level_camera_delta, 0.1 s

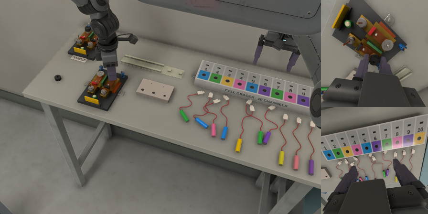R 374 634 718, 0 100 0, 94 0 -33, 94. L -159 758 785, 0 100 0, -18 0 98, 31. Base. Camera 819, 2 77 64, 100 -2 0

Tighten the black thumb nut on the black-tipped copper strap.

R500500500 L500500500500478500500 B500500500
